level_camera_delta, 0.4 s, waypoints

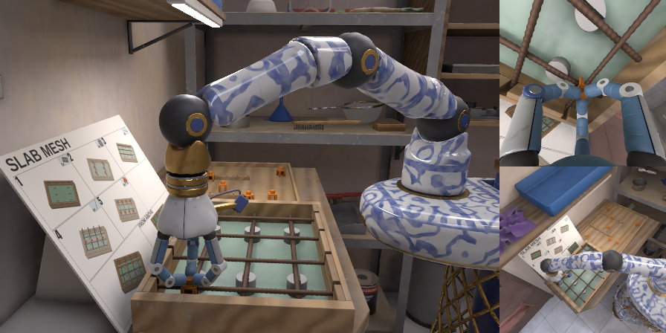R -90 335 541, -1 100 -1, 2 -1 -100, 8, tips 0 -11 131, 12 4 132, -11 5 132. Base. Camera 390, 0 26 97, 100 -1 0

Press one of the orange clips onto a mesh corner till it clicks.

R500500500501500500492t500505496i492496495m508496495 B500500500
